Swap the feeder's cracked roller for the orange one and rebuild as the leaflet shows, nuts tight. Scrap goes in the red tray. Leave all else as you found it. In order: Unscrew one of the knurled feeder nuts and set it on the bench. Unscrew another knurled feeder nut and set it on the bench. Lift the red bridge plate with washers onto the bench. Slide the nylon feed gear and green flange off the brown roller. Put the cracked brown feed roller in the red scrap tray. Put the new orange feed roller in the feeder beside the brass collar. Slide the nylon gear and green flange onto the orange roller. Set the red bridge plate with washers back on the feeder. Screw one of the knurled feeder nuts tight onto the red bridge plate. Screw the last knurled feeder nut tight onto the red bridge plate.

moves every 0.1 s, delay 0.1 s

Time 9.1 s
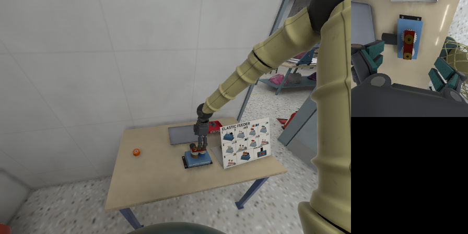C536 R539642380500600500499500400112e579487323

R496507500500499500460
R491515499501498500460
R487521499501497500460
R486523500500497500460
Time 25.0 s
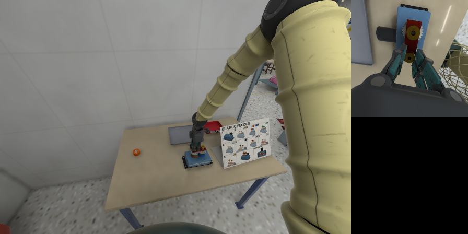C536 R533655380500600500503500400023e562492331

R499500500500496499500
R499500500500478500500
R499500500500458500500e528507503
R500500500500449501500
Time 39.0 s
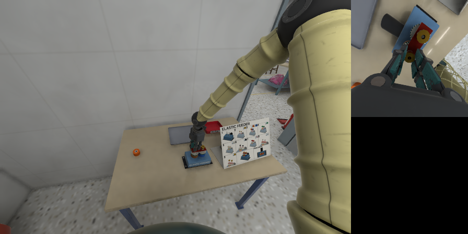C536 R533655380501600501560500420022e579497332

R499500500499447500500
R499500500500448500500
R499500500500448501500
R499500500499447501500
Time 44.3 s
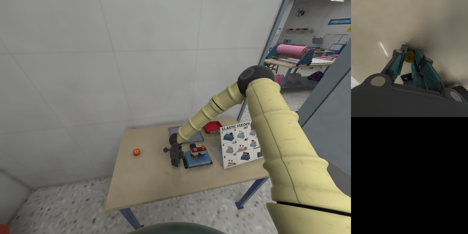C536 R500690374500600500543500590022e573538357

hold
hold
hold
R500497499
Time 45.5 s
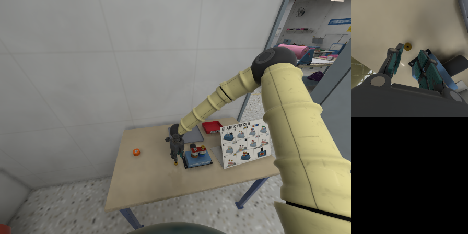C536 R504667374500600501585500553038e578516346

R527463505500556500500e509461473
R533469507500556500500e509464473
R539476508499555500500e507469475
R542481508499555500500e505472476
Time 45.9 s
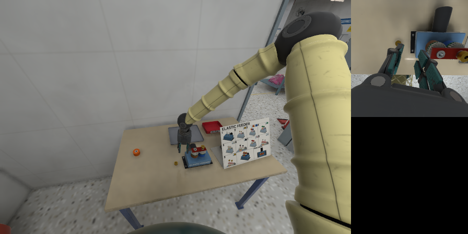C536 R517652377500600501595501470038e582500334

R543487509500556499500
R544492509500555499500
R541499508500552500500
R536505507500547500500
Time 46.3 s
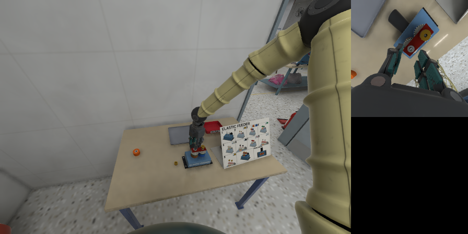C536 R536647381499600501540501409038e583492327

R526511505500534499500
R515515503500521499500
R505518502500510499500
R501516501
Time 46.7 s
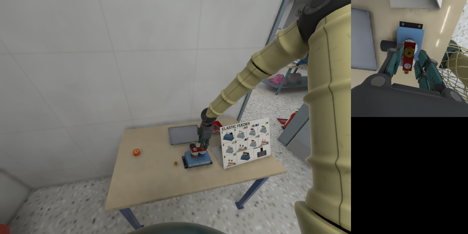C536 R546652383499600501495501400038e579493329

R500510500
R500502499500499500474
hold
hold
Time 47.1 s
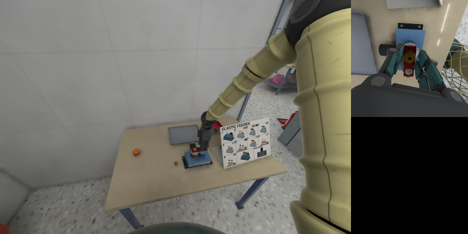C536 R546656383500600500495500400035e578494331

hold
hold
hold
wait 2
R499500499500478500500e512504501
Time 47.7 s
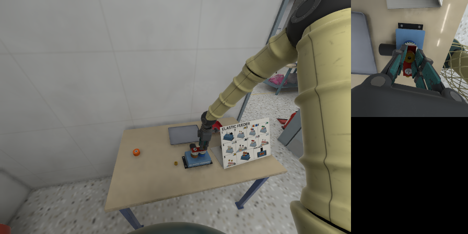C536 R546656383500600501495501400022e578494330

R499501499500456500500
R499501499500448500500
R499501499499446500500
R499501500499446501500
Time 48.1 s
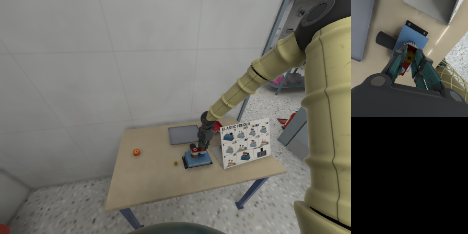C536 R546656383501600501554500416021e591500331

R499501500499446501500e541522499
R499501500499447501500
R499501500499447501500
R499501500499447501500
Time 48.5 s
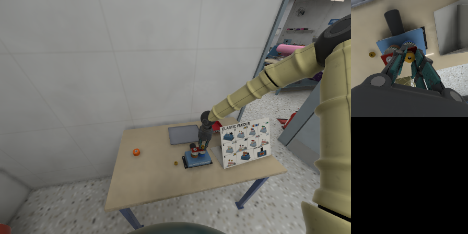C536 R546655383501600500598499481021e608509330

R499500500500447501500
R499500500500447501500e524519499
R499500500499447500500
R499500500500447500500
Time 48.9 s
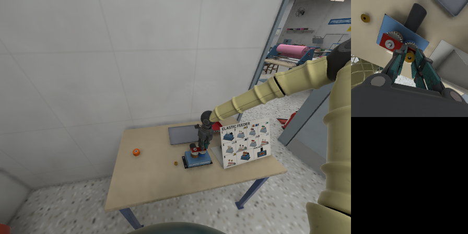C536 R546656383501600501581499558021e618517330

R499500500500447501500
R499500500499447501500
R499500500499447500500
R499500500500447500500
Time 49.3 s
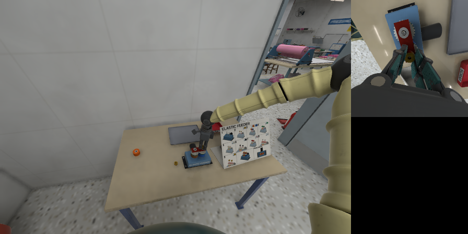C536 R546656383500600501514499599021e625525329

R499500500500448500500
R499500500499449500500
R499500500499450500500
R499500500499450500500
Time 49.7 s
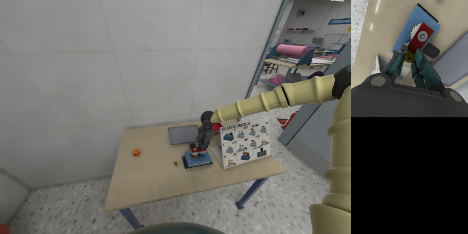C536 R546656383500600501439500579021e630530329

R499500500500450500500
R499500500500450500500
R499500500499450500500
R499500500500450500500
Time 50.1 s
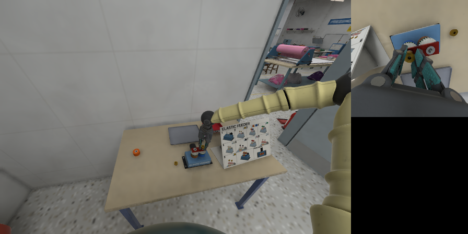C536 R546655383500600500401500515021e633535328

R499500500500450500500
R499500500500463500500
R499500500500484500500
hold
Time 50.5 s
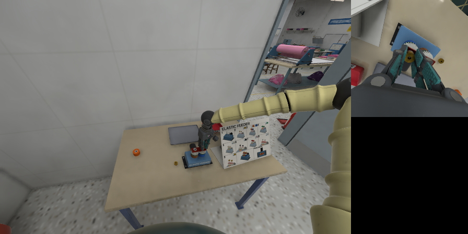C536 R546655383500600500411500455021e635537328

hold
R499500500500500500512
hold
hold
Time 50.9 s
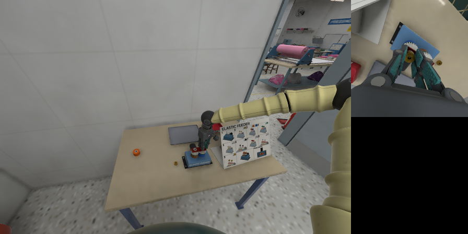C536 R546655383500600500411500454026e635537328

R499500500
R499500500500505500500
R499500500500524500500
R500500500500542500500
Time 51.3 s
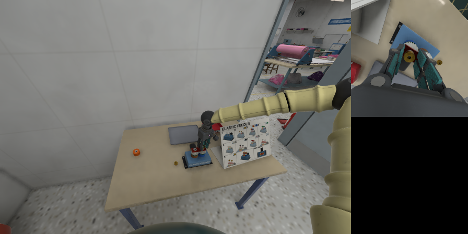C536 R546656383500600500408500461034e634537329

R500500500500549500500
R500500500500550500500
R499499500500550500500
R499499499500550500500
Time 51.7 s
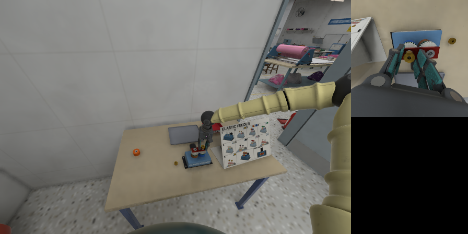C536 R546656383500600500406500534034e632533329

R500500499500550500500
R500500500500550500500
R500500500500549500500
R499499500500550500500e487485501
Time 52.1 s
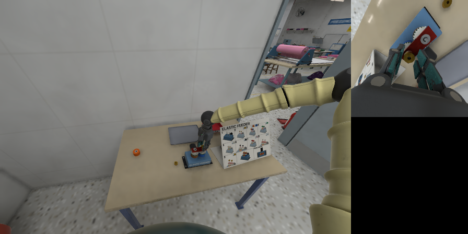C536 R546656383500600500456500590034e629529329

R499499500500551500500
R499499500500551500500
R500500499500552500500
R500500499500553500500
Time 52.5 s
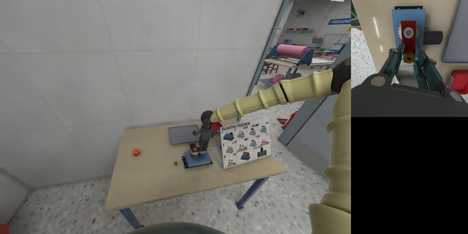C536 R546655383500600500532500595034e623522330

R499499500500552500500
R500499500500552499500
R500499500500552499500e477480502
R499500499500552500500
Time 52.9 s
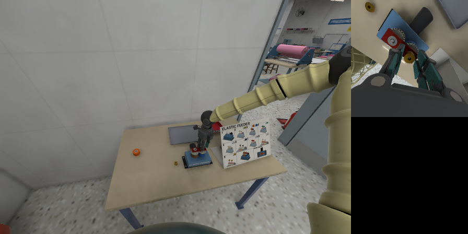C536 R546655383500600500590500543034e615514330

R499499500501552500500
R500500499500553500500
R500499500500553500500e469479501
R500499500500552500500
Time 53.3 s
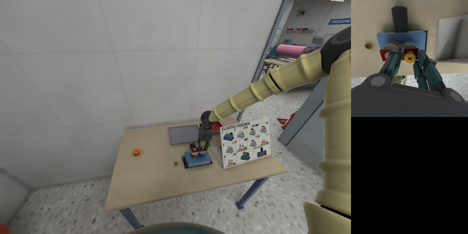C536 R546656383500600500593500464034e603506331

R499499500500552500500
R500500499500552499500
R500500499500552499500e458482500
R499499500500552500500
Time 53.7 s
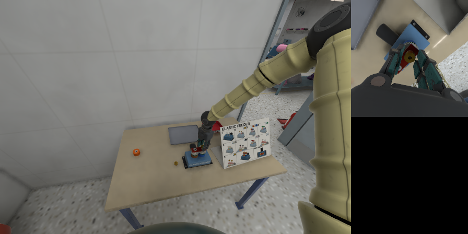C536 R546656383500600500539500408034e587498331

R499499500500538500500
R500500500500517500478
R501500500
hold
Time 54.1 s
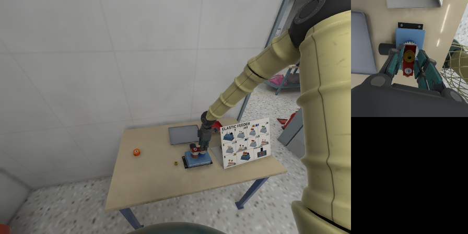C536 R546656383500600500494500400027e580495331

hold
hold
R499500500500486500500
R499500500500464500500
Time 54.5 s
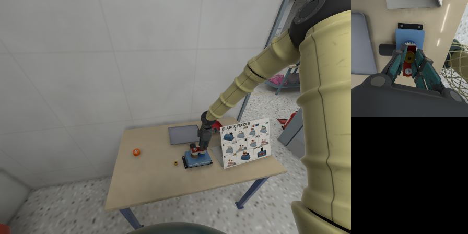C536 R546656383500600500498500400022e582496331

R499500500500451500500e534513500
R499500500500447500500
R499500500499447501500
R499500500499447501500e540521500
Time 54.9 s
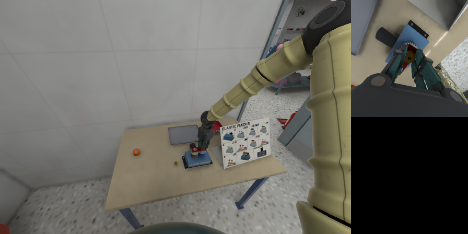C536 R546655383501600501565500424022e597502331

R499500500500447501500
R499500500500447500500
R499500500500447500500
R499500500500448501500
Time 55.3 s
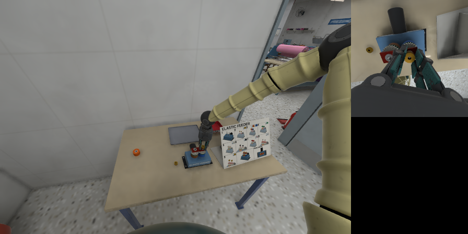C536 R546656383501600501600499494022e611511330

R499500500499448501500
R499500500499447500500
R499500500500447500500
R499500500500448501500
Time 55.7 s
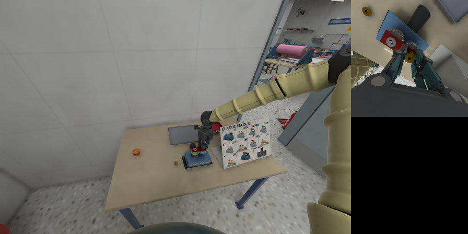C536 R546656383501600500573499568022e621520330

R499499500499448501500
R499499500499447500500
R499500500500448500500e510512499
R499500500500449500500
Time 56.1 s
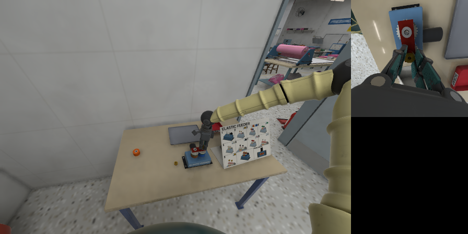C536 R546655382500600500502499600022e627526329

R499499500500450500500
R500499500499450500500
R500499500499450500500
R499499500500450500500
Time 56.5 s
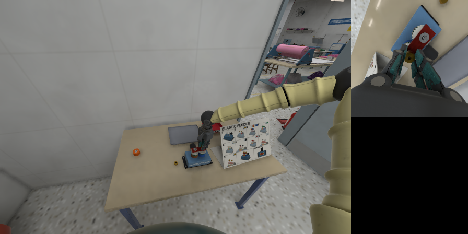C536 R546655382500600500432500573022e631531328

R499499500500450500500
R499499500500450500500
R499499500500450500500
R499499500500450499500
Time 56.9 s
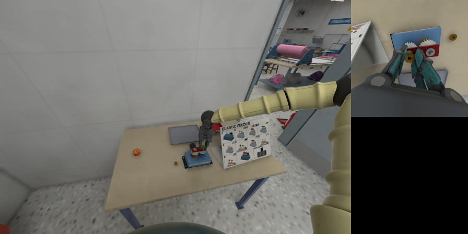C536 R546655383500600500400500505022e634536328

R500499500500455500500
R500499500500473500500
hold
hold
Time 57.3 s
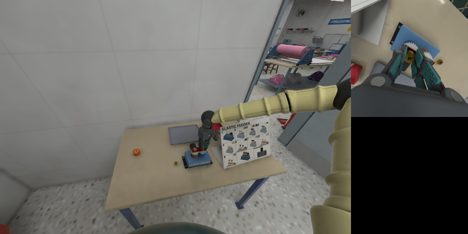C536 R546655383500600500411500454022e635538328

R499500500500500500512
hold
hold
R500500499
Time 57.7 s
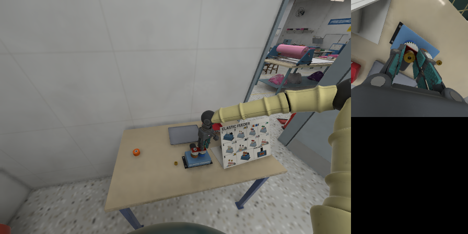C536 R546655383500600500411500454034e635538328

hold
R500499499500513500500
R499499500500534500500
R499500500500547500500
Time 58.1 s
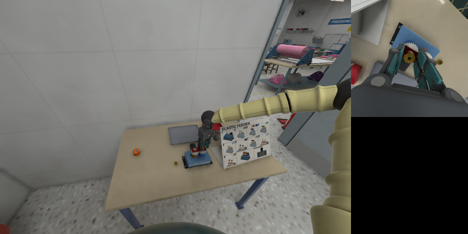C536 R546655382500600500405500468034e635536328

R499500500500550500500
R500499500500550500500
R500499500500550500500
R499500499500550500500
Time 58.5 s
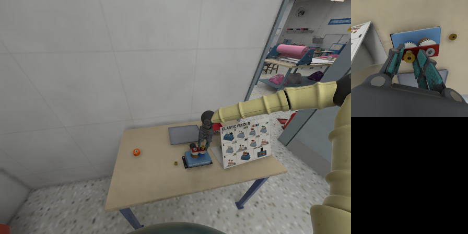C536 R546655383500600500410500543034e632533328

R499500500500550500500
R500499500500550500500
R500499499500550500500
R499499499500550500500
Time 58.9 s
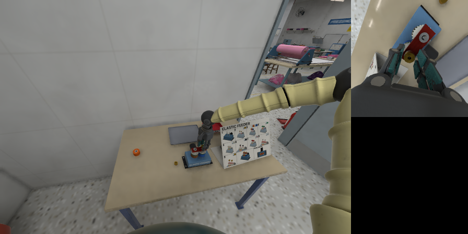C536 R546655382500600500465500594034e629528329

R499500500500551500500
R499500501500552500500
R500500500500552500500e484483502
R500499500500552500500
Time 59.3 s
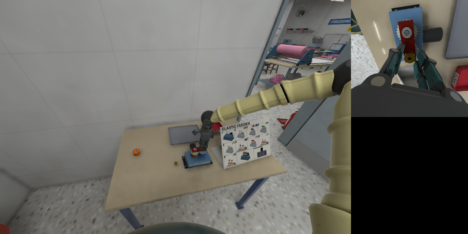C536 R546655383500600500542500591034e623522329

R499499499500552500500
R499499499500552500500
R500499500500552500500
R500500500500553500500
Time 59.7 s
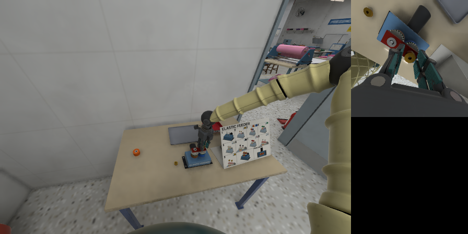C536 R546655382499600500594500534034e616515330

R499500500500553499500e472478502
R499499500500552499500
R499499500500552500500
R500500499500552500500e467479500
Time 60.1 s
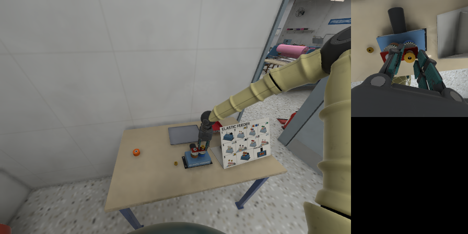C536 R546655383500600500589500455034e604506330

R501500500500552500500
R499499500500552499500
R499499499500553499500
R499499500500547500500
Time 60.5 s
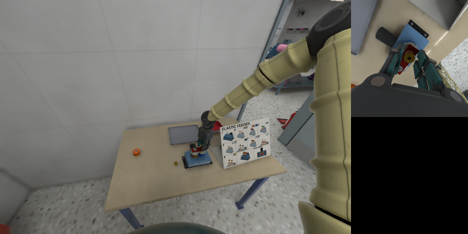C536 R546656382500600500530500404034e587498331

R500499500500528500500
R501500500500509500478
hold
hold
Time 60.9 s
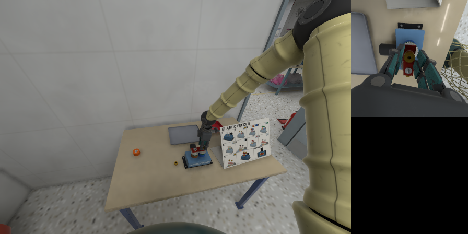C536 R546655383500600500494500400024e583496330

hold
R499500499500494500500
R499500499500475500500
R499500499500456500500e529512500
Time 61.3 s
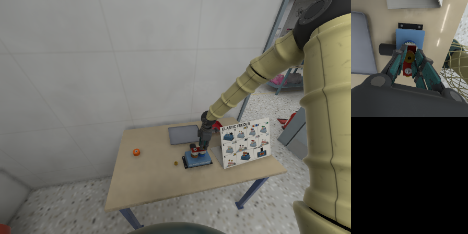C536 R546655383500600500503500400022e586497330

R499500499500448500500
R499500499500447501500
R499500499499447501500
R499500499499447501500
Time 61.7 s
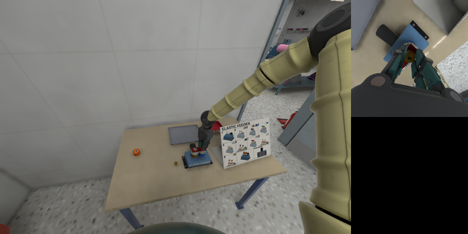C536 R546655383501600501572500431022e602504330

R499500499499447501500e532521500
R499500500500447500500
R499500500500447500500
R499500500499447500500
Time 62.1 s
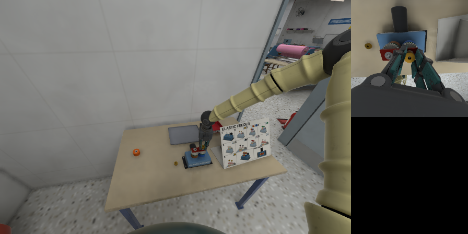C536 R546655383501600501600499504022e614513330

R499500499499447500500
R499500499500447501500
R499500499500447500500
R499500499499448500500
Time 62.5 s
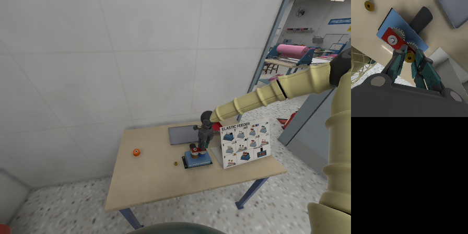C536 R546655382500600501566499575022e623521329

R499500500499448500500
R499500499499447500500
R499500499499449500500
R499500499500450500500
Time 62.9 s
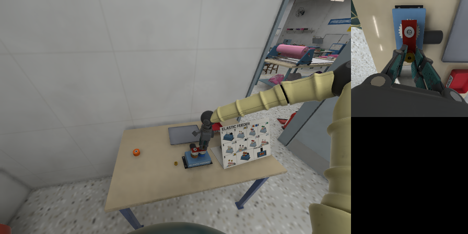C536 R546655382501600501492499600022e628528329

R499500499499450500500
R500500499499450500500
R499500499499450500500
R500500499499450500500
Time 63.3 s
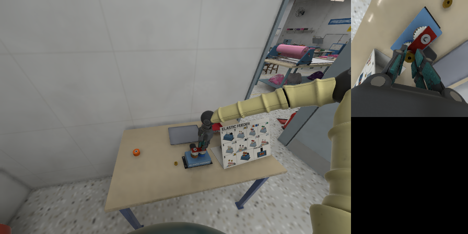C536 R546655382500600501425500566022e632533328

R499500499499450500500
R499500499500450500500
R500500499500450500500
R500500499499450500500
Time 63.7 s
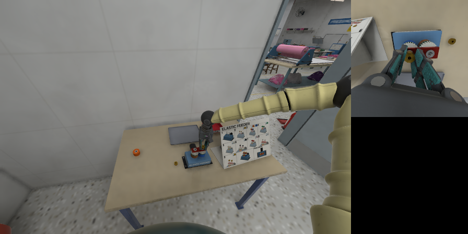C536 R546655382500600501400500496022e635537328

R500500499499463500500
R499500499500484500500
hold
hold
